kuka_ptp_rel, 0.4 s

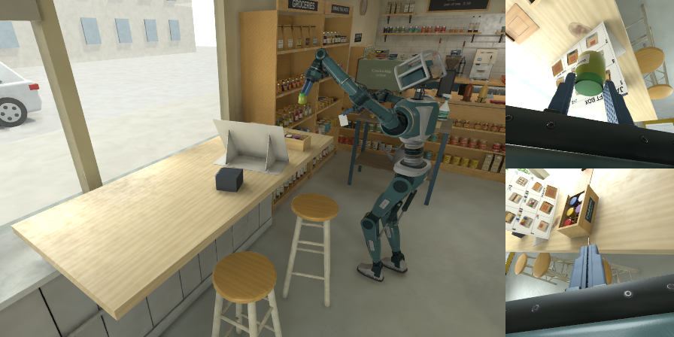R joints 94 18 -82 120 46 -61 -86, 418 133 1222, 56 68 -47, 52 -73 -44, 0. L joints 146 52 -112 53 -99 113 -135, 448 557 1424, 21 34 -92, -85 53 0, 39. Torso joints 485. Base. Camera -523 1920 1739, 65 -63 -43, -70 -71 -1

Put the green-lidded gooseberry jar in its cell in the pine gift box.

R: GRIP(0.0)
L: GRIP(0.8)
SET_base({forward 104.2, left -44.7, turn_left 10.73})
